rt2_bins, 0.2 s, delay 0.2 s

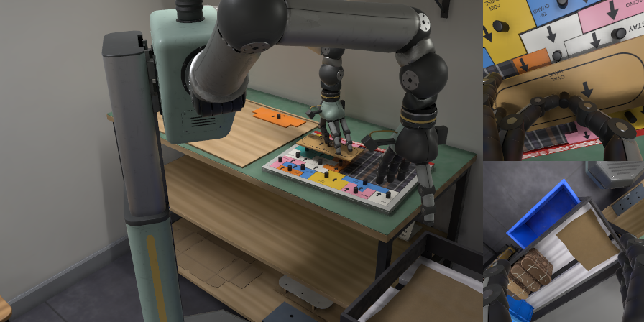R 383 -500 339, 0 0 -100, 0 100 0, 126, tips 0 -75 145, 23 74 147, 0 74 147, -23 74 147. L 500 224 88, 0 -4 -100, -28 96 -4, 7, tips 0 14 144, 23 -78 145, 0 -11 146, -23 -79 145. Base. Camera -60 -1249 873, 15 86 -48, 98 -20 -5

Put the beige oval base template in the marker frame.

0 128 128 128 128 128 128 0 128 128 128 128 128 128 128 128 128 128 128 128 150 95 128 128 128 128 255 128 128 128 128 128 128 128 128 128 128 128 128 128 128 128
